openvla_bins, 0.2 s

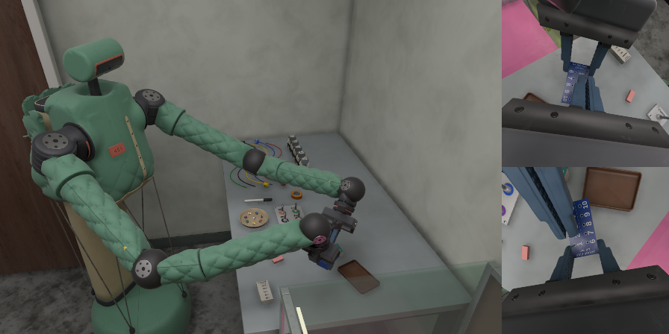R 237 312 1166, 26 66 71, 77 30 -56, 40. L 252 263 1183, -43 90 -11, -77 -30 56, 3. Camera 988, -3 -86 -51

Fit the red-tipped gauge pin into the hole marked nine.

128 128 128 128 128 128 69 128 128 128 128 128 128 0
